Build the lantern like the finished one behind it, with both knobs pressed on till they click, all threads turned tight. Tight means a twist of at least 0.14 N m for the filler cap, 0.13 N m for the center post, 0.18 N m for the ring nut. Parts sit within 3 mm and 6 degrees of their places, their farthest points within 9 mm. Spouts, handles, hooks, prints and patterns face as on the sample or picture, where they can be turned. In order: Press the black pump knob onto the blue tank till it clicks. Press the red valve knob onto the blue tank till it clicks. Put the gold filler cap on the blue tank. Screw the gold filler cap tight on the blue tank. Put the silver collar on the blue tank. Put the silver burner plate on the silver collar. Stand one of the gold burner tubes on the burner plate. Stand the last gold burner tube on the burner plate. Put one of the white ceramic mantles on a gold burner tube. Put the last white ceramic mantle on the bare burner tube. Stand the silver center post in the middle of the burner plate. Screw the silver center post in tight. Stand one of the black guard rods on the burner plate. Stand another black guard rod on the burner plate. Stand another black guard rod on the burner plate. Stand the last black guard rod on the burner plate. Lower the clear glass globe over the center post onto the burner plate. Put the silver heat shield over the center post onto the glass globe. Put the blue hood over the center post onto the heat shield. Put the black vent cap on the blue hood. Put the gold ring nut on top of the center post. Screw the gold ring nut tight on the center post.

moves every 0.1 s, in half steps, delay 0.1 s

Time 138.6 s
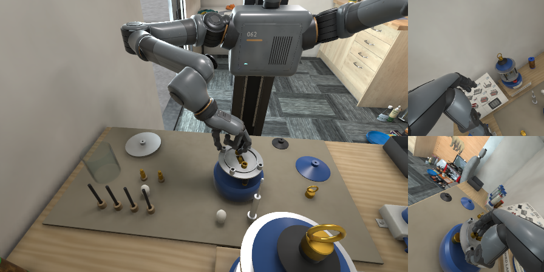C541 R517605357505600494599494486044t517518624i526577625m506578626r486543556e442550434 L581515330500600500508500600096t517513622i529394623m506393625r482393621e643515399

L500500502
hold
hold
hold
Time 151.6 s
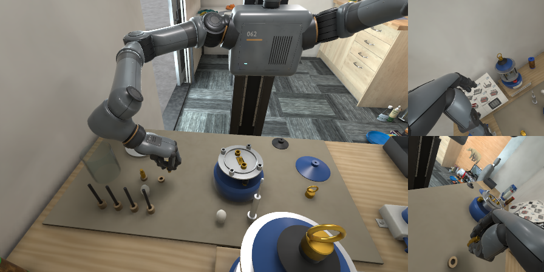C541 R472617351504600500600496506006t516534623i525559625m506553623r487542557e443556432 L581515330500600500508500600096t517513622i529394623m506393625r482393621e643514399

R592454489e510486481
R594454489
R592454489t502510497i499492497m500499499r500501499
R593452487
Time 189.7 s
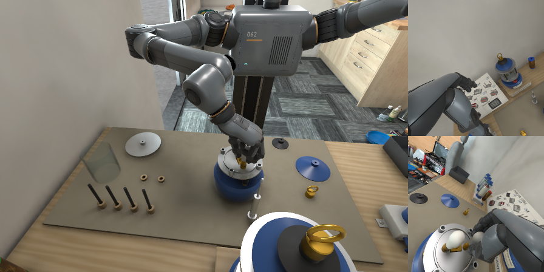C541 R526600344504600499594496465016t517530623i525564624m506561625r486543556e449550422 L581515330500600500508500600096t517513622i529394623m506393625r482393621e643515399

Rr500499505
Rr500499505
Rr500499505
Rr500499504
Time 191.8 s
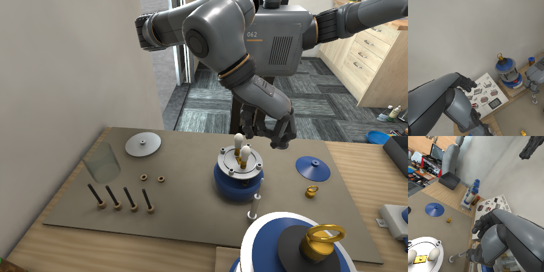C541 R529572326501600501594499465035t517521623i526572624m506573625r487540566e464541408 L581516329500600500508500600096t517513622i529394623m506393625r482393621e643515399

R506564470
R503546487
R501526496
R498510500
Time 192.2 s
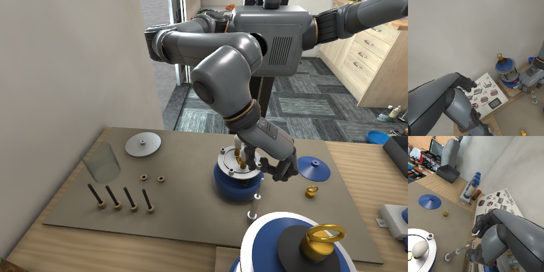C541 R531586319501600501594500465035t517521623i526572624m506573625r487540566e470546404 L581515330500600500508500600096t517513622i529394623m506393625r482393621e643515400

hold
hold
R500498500500500502500
hold
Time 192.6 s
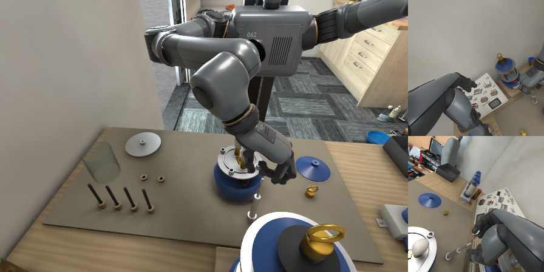C541 R530587319501600500594499465035t517521623i526572624m506573625r487540566e469547404 L581515330500600500508500600096t517513622i529394623m506393625r482393621e643515399

hold
hold
hold
hold
R502522502
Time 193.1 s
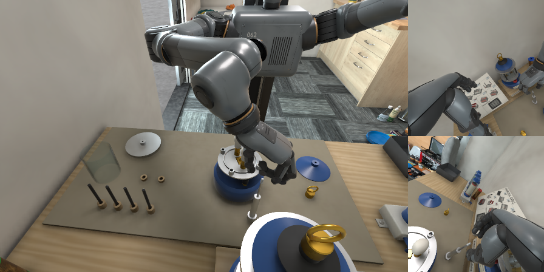C541 R530587319500600500594500465035t517521623i526572624m506573625r487540566e470546404 L581515330500600500508500600096t517513622i529394623m506393625r482393621e643515399

R504546501
R502566500
R500572500
R500572500e498528502
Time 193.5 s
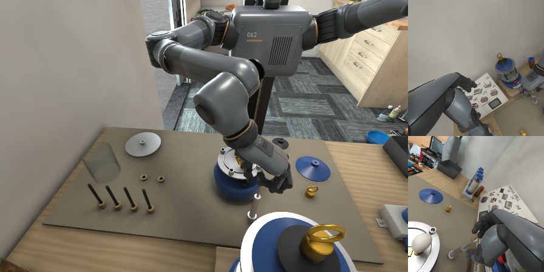C541 R531597319500600501594500465035t517521623i526572624m506573625r487540566e469550404 L581515330500600500508500600096t517513622i529394623m506393625r482393621e643515399

R500566500t500502500i500498500m500496499e500524502
R500550500i500500501m500498499e500518502
R500536502t501507499i500498500m500496499r500500499
R500516500t500499500i500501500m500501500r500500501
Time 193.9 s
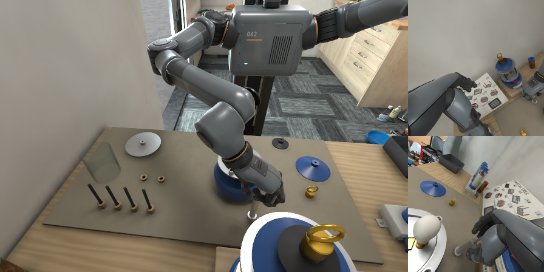C541 R531610319500600501594500465032t517523623i526572625m506570624r487540566e470556404 L581515330500600500508500600096t517513622i529394623m506393625r482393621e643514399

R500504500t500505499i500497499m500497500r500500499
Rt500499501i500498500m500500501r500500501
Rt500503500m500499500r500500499
R500500500t500499500m500499500r500500501
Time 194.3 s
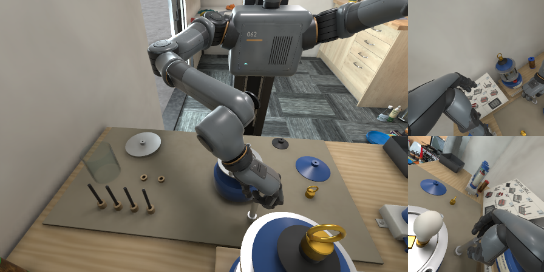C541 R531612319500600500594500465027t517526623i526569624m506569625r487540566e470557404 L581515330500600500508500600096t517513622i529394623m506393625r482393621e643515399

Rt500504500i500496500m500495500
Ri500496500
Ri500496500m500495500
Rt500503500i500496500m500495500
Rt500503500i500496500m500495500
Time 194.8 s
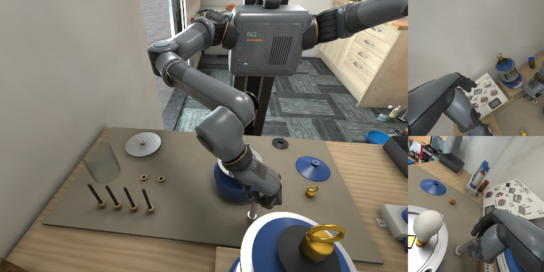C541 R531612319500600500594500465019t517529623i525565625m506564625r487540567e470557404 L581515330500600500508500600096t517513622i529394623m506393625r482393621e643515399

Rt500504500i500495500m500495500
Rt500504500i500495500m500495500
Rt500504500i500495500m500495500
Rt500499500i500495500m500500499
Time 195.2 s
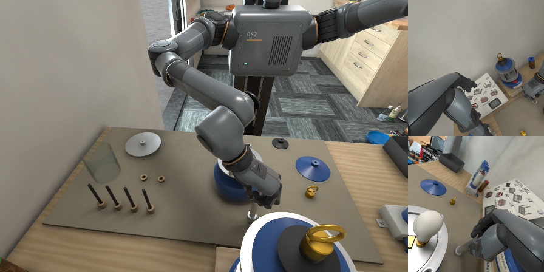C541 R531612319500600500594500465011t517532624i525560625m506559625r487540567e470557404 L581515330500600500508500600096t517513622i529394623m506393625r482393621e643515399

Rt500504499i500499500m500498499
Rt501510497i500497499m500496498r500500498
Rt501513496i500497498m500494498r500500497
Ri500495498
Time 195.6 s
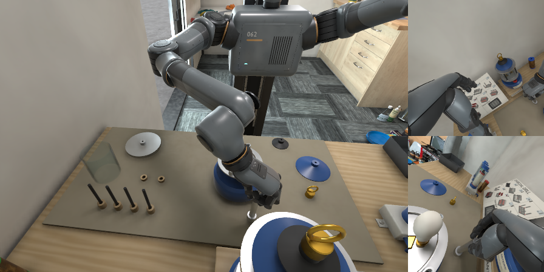C541 R531612319500600500594500465009t517533624i525559625m506558625r487540566e470557404 L581515330500600500508500600096t517513622i529394623m506393625r482393621e643515399

Ri500494498m500494498r500500497
Rr500500497
hold
Rr500500497
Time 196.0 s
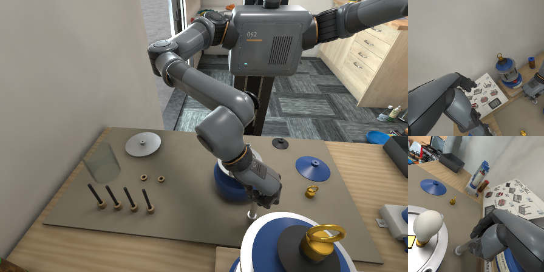C541 R531612319500600500594500465007t517534623i525558625m506557625r487540563e470557404 L581515330500600500508500600096t517513622i529394623m506393625r482393621e643515399

hold
hold
R500476500r500501497
R500450500
R500422502t500511497m500494497
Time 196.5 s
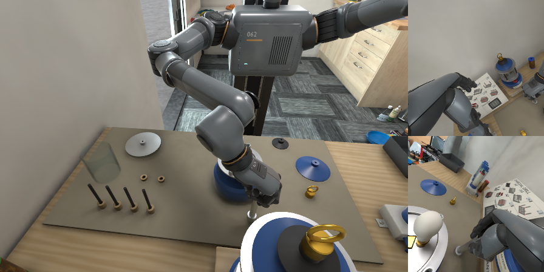C541 R531610319500600501594500465007t517534623i525558625m506557625r487541559e470556404 L581515329500600500508500600096t517513622i529394623m506393625r482393621e643515399

R501406504r500501499
R500392502t501513496i499493497m500493496e502452502
R499390504500496500500t501515495m500492496r500502499e506448499
R498396517500486500500i499493497e504456501
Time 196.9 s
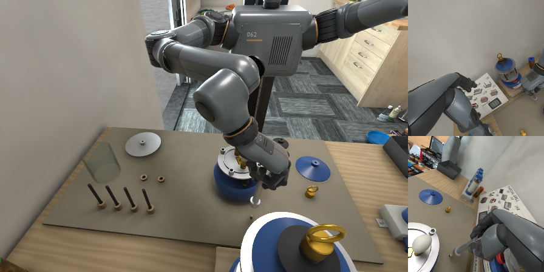C541 R531591319500600500594500465007t517534623i524558625m506557625r487542557e469548404 L581515330500600500508500600096t517513622i529394623m506393625r482393621e643515400

R494408528500474500500e506464499
R492434537500466500500e504478501
R492448539500462500500
R493464541502462500500
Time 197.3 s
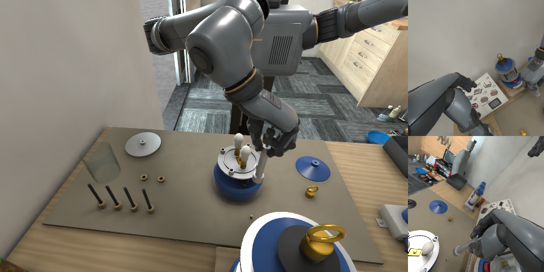C541 R530571324500600499598500481007t517534623i524558624m506557624r486543556e470540405 L581515330500600500508500600096t517513622i529394623m506393625r482393621e643515399

R493472541502460500500
R493476541500460502500
R493478541500462502500
R493480541502462500500
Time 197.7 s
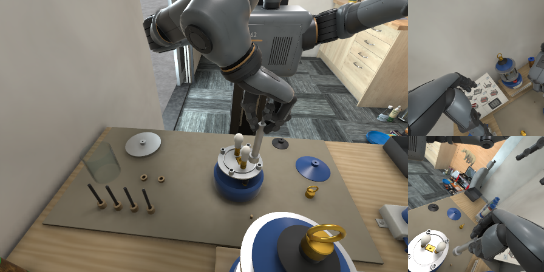C541 R528565333500600499599500511007t517534623i524558624m506557624r486543556e470539405 L581515329500600500508500600096t517513622i529394623m506393625r482393621e643515399

R493480541502462500500
R493482541500460502500e502490502
R493482541500460502500e502488502
R493484541502462500500
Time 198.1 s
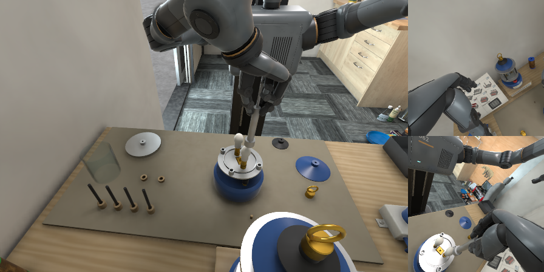C541 R526560342500600499592500539007t517534623i524558624m506557624r486543556e470538405 L581515329500600500508500600096t517513622i529394623m506393625r482393621e643515399

R492492539502464500500
R494514528500474502500
R498528517500484500500
R499522506502494500500
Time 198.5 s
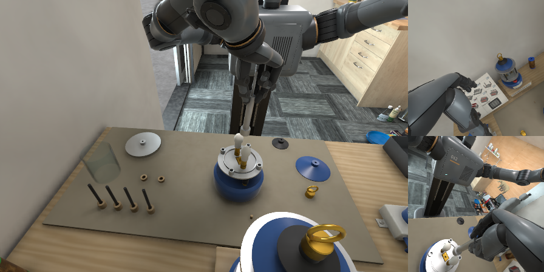C541 R525559349500600499579500561007t517534623i524558624m506557624r486543556e470538405 L581515330500600500508500600096t517513622i529394623m506393625r482393621e643515399

hold
hold
hold
hold
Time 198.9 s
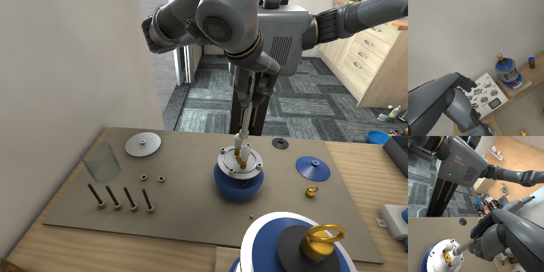C541 R525562350500600500578500563007t517534623i524558624m506557624r486543556e469540405 L581515329500600500508500600096t517513622i529394623m506393625r482393621e643515399

hold
hold
hold
R498516500498500498500
R496536501497500497500
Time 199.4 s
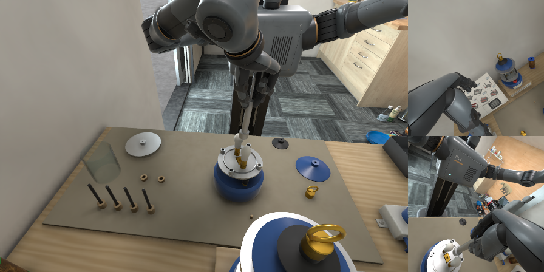C541 R525563350500600500578500563007t517534623i524558624m506557624r486543556e469540405 L581515329500600500508500600096t517513622i529394623m506393625r482393621e643515399

R496552501499500496500
R498560498e486522509
R500554498
R500540500
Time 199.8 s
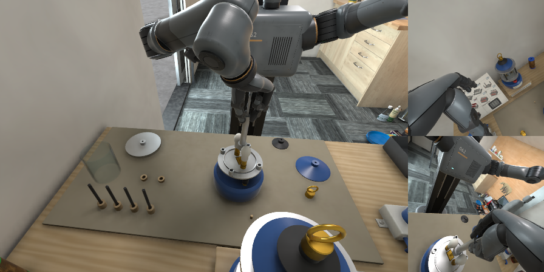C541 R524574350502600499578499563007t517534623i524558624m506557624r486543556e466544406 L581515329500600500508500600096t517513622i529394623m506393625r482393621e643515399

R502520502
R500506502
hold
hold
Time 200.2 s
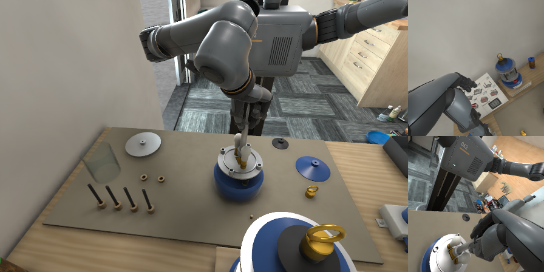C541 R524578350502600499578499563007t517534623i524558624m506557624r486543556e465547407 L581515330500600500508500600096t517513622i529394623m506393625r482393621e643515399

hold
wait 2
R500510500
R502522498
R502526498502500500500
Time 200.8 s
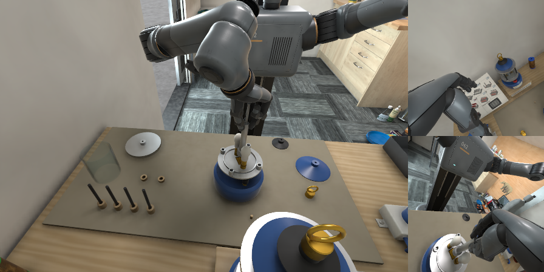C541 R524579350502600499578499563007t517534623i524558624m506557624r486543556e465547407 L581515330500600500508500600096t517513622i529394623m506393625r482393621e643515399

R500522500
R500512500
hold
hold
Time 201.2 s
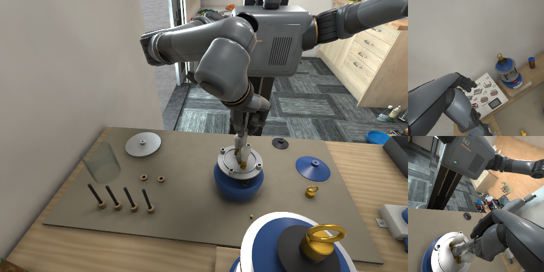C541 R525584350502600500578498563007t517534623i524558624m506557624r486543556e465549407 L581515329500600500508500600096t517513622i529394623m506393625r482393621e643515400

hold
R500506500498500502500t501517494i499492497m500492496
R500512500499500504500t501519493i499491497m500491496
R500510500501500504500
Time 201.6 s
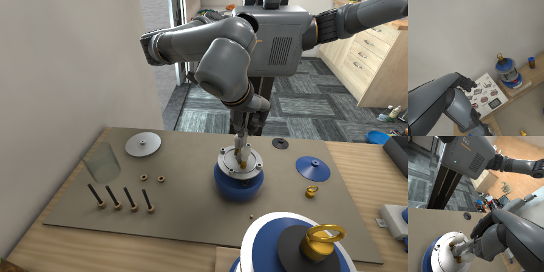C541 R525584350502600499578499563007t517534623i525558624m506557624r486543556e465549407 L581515330500600500508500600096t517513622i529394623m506393625r482393621e643515400

R500508498500506502500
R500508498500538500500
R498508498502574500500e443494546
R498508498502590500500
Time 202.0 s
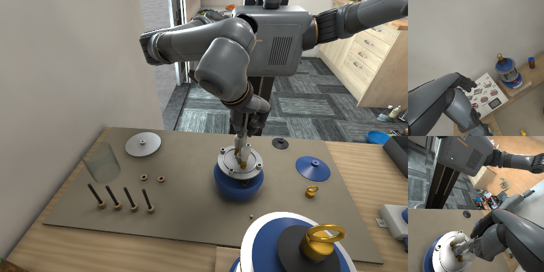C541 R524585350500600499584500554006t517535623i524558624m506556624r486543556e463550409 L581515330500600500508500600096t517513622i529394623m506393625r482393621e643515399

R498510498500594500500
R498510498500594500500
R498510498502590498500
R498510498502556498500
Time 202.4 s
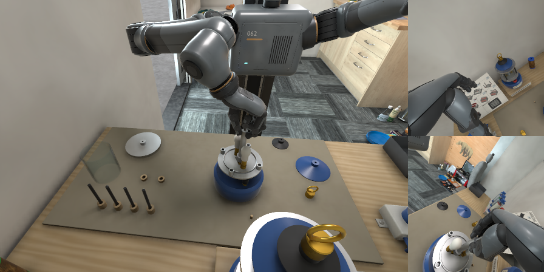C541 R524585350499600499599501489006t517535623i525558624m506557624r486543556e450546421 L581515330500600500508500600096t517513622i529394623m506393625r482393621e643514399

Re491492514
R498510498500504500500
hold
hold
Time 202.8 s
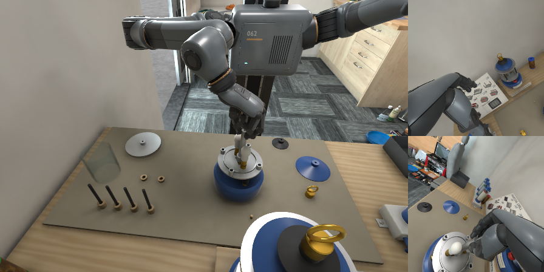C541 R525585350501600499594499465006t517535623i525558624m506557624r486543556e447544426 L581515330500600500508500600096t517513622i529394623m506393625r482393621e643514399

R498508498502540502500
R498508498502578502500
R498506500502592500500
R498506502500594498500
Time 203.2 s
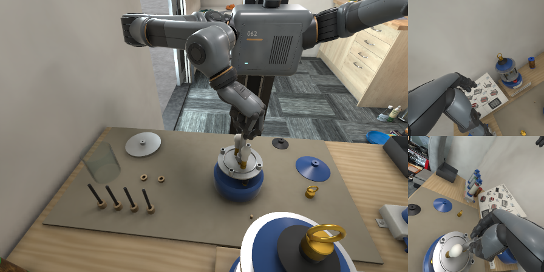C541 R525585350500600500580500440006t517535623i525558624m506557624r486543556e445542430 L581515330500600500508500600096t517513622i529394623m506393625r482393621e643514399

R498506502500594500500
R498504502500588500500e510498481
R498504502500558500500
hold
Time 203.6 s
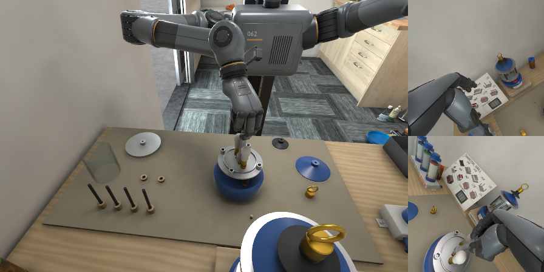C541 R525584350500600500525500403006t517535623i525558624m506557625r486543556e445541429 L581515330500600500508500600096t517513622i529394623m506393625r482393621e643514399

hold
hold
R498504502502540500500
R500502502502578500500
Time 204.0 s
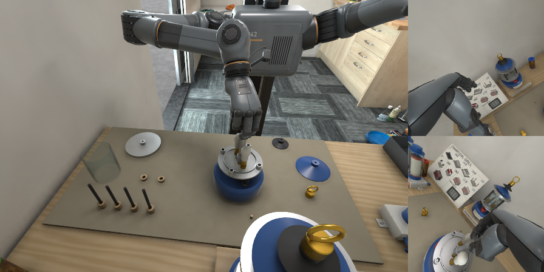C541 R525584350500600499516499401006t517535623i525558624m506557625r486543556e446540428 L581515329500600500508500600096t517513622i529394623m506393625r482393621e643514399

R500502502500592500500t502517494i499490496m500489495
R500502502500594500500e559500433
R501502504500594500500e562486439
R501502504500588500500e564466449
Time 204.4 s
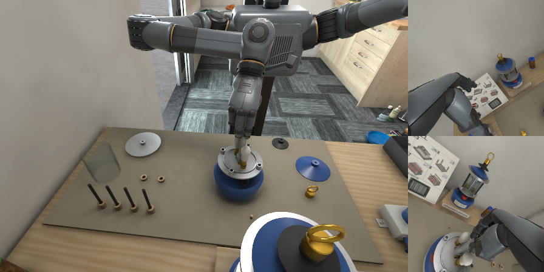C541 R525584350501600500455500411006t517535623i525558624m506557625r486543556e455541416 L581515329500600500508500600096t517513622i529394623m506393625r482393621e643514399

R501502504500556502500
hold
Re504492499
hold
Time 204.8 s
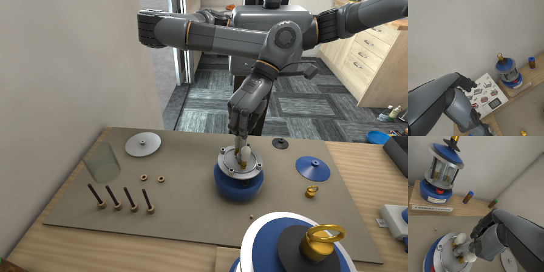C541 R525585350500600499423500437006t517535623i525559624m506557625r486543556e464537409 L581515329500600500508500600096t517513622i529394623m506393625r482393621e643515399

hold
R500502502t501513496i499492498m500492497
Rt500504499i500497499m500497499e500488502
R500502502t500499500i500501500m500501500
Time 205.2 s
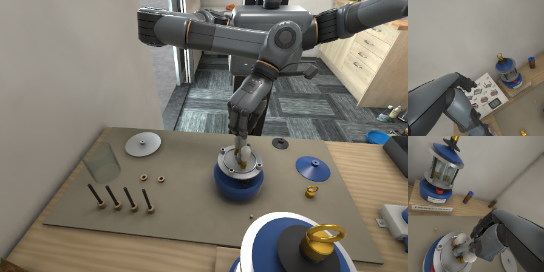C541 R525585350500600500423500437006t517535623i525559624m506557625r486543556e464536409 L581515329500600500508500600096t517513622i529394623m506393625r482393621e643515399

R500502502500494500500t500499500i500501500m500501500e497484507
R500500502502460500500t500498500i500502500m500502500e471488527
R500500502502422500500t500498500i500502500m500502500
R498498502500404498500t500495500i500504500m500506500r500499502
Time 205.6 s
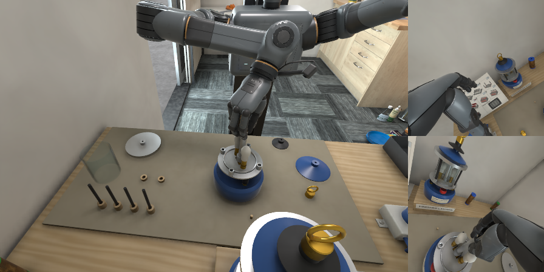C541 R525585350500600500431500427010t517533623i525561625m506559625r486543556e462533412 L581515329500600500508500600096t517513622i529394623m506393625r482393621e643515399

R498498502500400498500t500497500i500504500m500507499r500498505
R500500500500402500500r500497506
R500500500500402500500t500499500i500501500m500502500r500498507
R498500500500402500500r500499505
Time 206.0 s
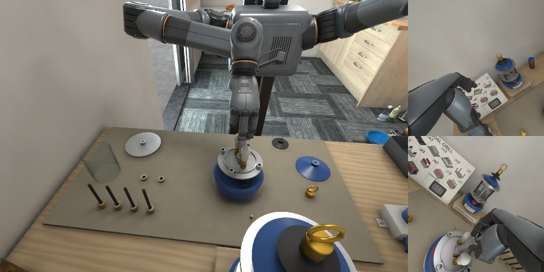C541 R525585350500600500497500400020t517529623i525565625m506566624r487541560e449535425 L581515330500600500508500600096t517513622i529394623m506393625r482393621e643515399

R496498499500404498500m500499500r500500504
R498498498500408498500m500499500
R498498498500412498500
R500498498500410500500
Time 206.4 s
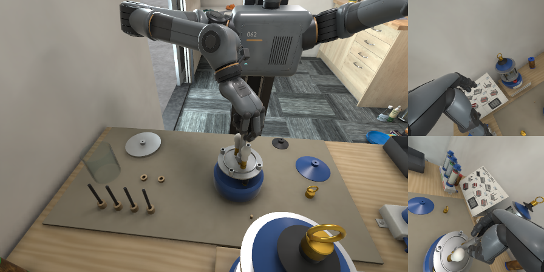C541 R525585350499600500564500423020t517529623i525565625m506566624r487540566e445535432 L581515330500600500508500600096t517513622i529394623m506393625r482393621e643515399

R500500498500406500500e523518456
R500500498502402500500
R500498498500402502500
R500500498500400502500
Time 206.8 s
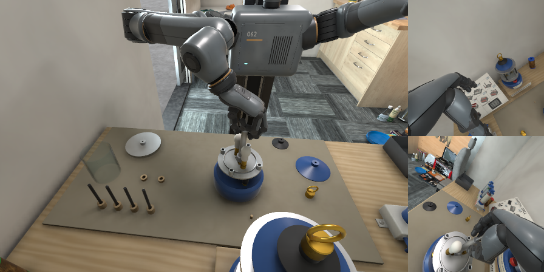C541 R524584350500600500598500481020t517529623i525565625m506565625r487540566e449539424 L581515330500600500508500600096t517513622i529394623m506393625r482393621e643514399

R500500498500400502500i500499500e566516430
R502500500500400502500t500501500m500499500
R500500500501402504500t500507499i500496499m500496499r500500499
R500500500501426504500t500502500i500498500m500499500r500500501
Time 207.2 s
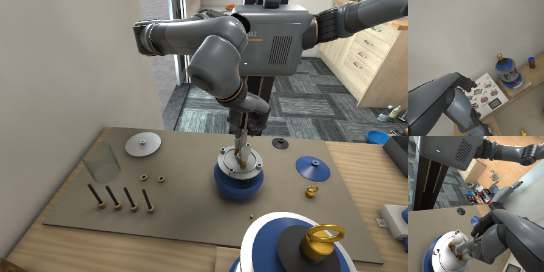C541 R524584350501600499585499553020t517529623i525564625m506565625r487540566e462544409 L581515329500600500508500600096t517513622i529394623m506393625r482393621e643514399

R500498500500464502500t501508498i500495499m500496499r500500499
Rt501513496i499493498m500494498r500500497
R497500503500500502500t500497501i500501500m500500501r500500501
R498500502m500497501
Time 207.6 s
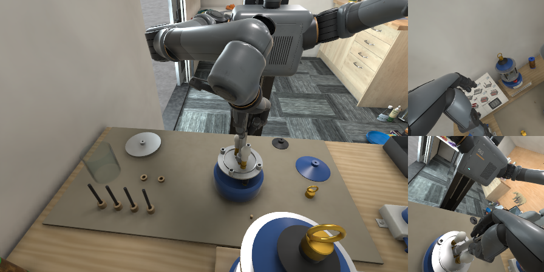C541 R525584349501600500562499578010t517534622i525561624m506560623r487540565e470545404 L581515329500600500508500600096t517513622i529394623m506393625r482393621e643514400

Rt501500500i500500501m500501500r500500502
Rt501510497i500495499m500496498r500500498
Rt502518494i499490497m500493496r500500497
Rt502518494i499491497m500493497r500500497
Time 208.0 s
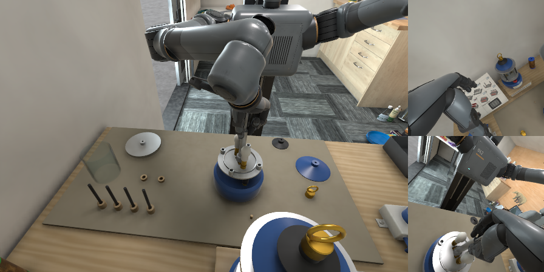C541 R524584350500600500563500578011t517533623i525561625m506559624r487540566e470545404 L581515330500600500508500600096t517513622i529394623m506393625r482393621e643514399

Rr500500497
Rm500493497r500500497
Rr500500497
R500500502500526500500r500500497e479490515
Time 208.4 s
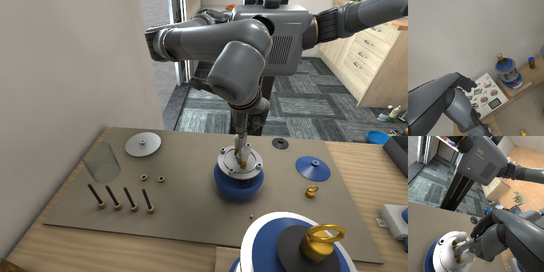C541 R524585350500600500563500578007t517535622i525560624m506558623r487540562e470545404 L581515329500600500508500600096t517513622i529394623m506393625r482393621e643514399

R500500502500566500500
R500500502500592500500m500494498r500501497
R501500504500598498500
R501500504500600498500e430482571
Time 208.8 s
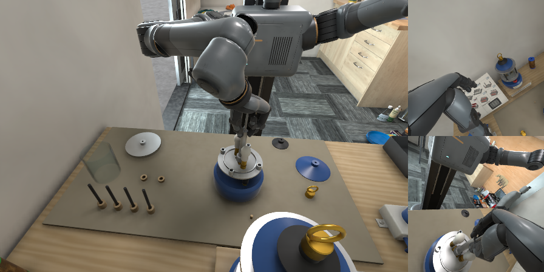C541 R524584350500600500589500546007t517535622i525559624m506558623r487541559e461544410 L581515329500600500508500600096t517513622i529394623m506393625r482393621e643515399

R500500502500600500500r500501499
R502500502500598500500
R502502502500596498500e465464561
R502502502500594498500
